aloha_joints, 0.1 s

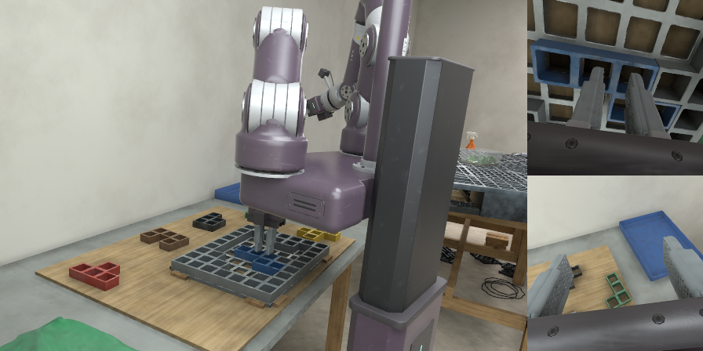R joints 44 -16 31 146 139 52 2, 372 -335 421, 90 -17 -39, -10 -98 17, 94. L joints -52 28 71 66 0 15 153, 264 -69 62, 0 0 -100, -98 -19 0, 25. Torso joints 814. Base. Camera -408 768 496, 62 -75 -21, -76 -65 8
[-0.901, 0.481, 1.248, 1.156, 0.002, 0.253, 2.665, 0.27, 0.773, -0.273, 0.539, 2.544, 2.430, 0.904, 0.042, 1.00, 0.814, 0.000, 0.000, 0.000]

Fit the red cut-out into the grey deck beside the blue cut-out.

[-0.865, 0.351, 1.282, 1.252, -0.010, 0.205, 2.589, 0.27, 0.772, -0.274, 0.539, 2.544, 2.433, 0.903, 0.041, 1.00, 0.814, 0.000, 0.000, 0.000]
